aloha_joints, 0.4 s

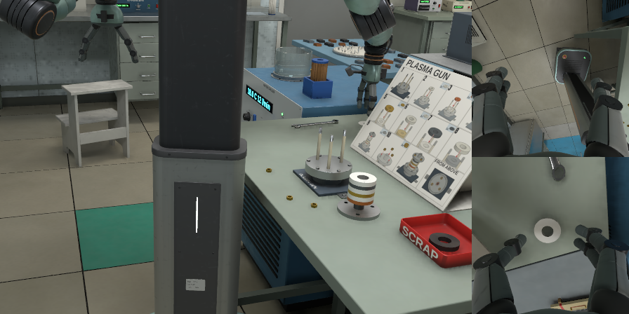R joints 10 33 64 34 -79 -16, 438 -503 62, -1 1 -100, 100 2 -1, 77, tips 0 -47 145, 12 47 147, -12 46 146. L joints -23 31 139 30 -110 114, 276 290 225, 0 0 -100, 0 -100 0, 126, tips 0 75 145, 12 -74 147, -12 -74 147. Torso joints 945. Base. Camera -1274 -74 554, 93 -1 -37, 1 -100 4
[-0.403, 0.534, 2.418, 0.522, -1.913, 1.987, 1.00, 0.000, 0.075, 0.145, 0.012, -0.074, 0.147, -0.012, -0.074, 0.147, 0.179, 0.580, 1.112, 0.590, -1.370, -0.272, 0.61, 0.000, -0.047, 0.145, 0.012, 0.047, 0.147, -0.012, 0.046, 0.146, 0.945, 0.000, 0.000, 0.000]

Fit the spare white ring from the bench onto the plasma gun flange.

[-0.403, 0.534, 2.418, 0.522, -1.913, 1.987, 1.00, 0.000, 0.075, 0.145, 0.012, -0.074, 0.147, -0.012, -0.074, 0.147, 0.189, 0.562, 1.072, 0.571, -1.337, -0.286, 0.61, 0.000, -0.048, 0.145, 0.012, 0.047, 0.146, -0.012, 0.047, 0.146, 0.945, 0.000, 0.000, 0.001]
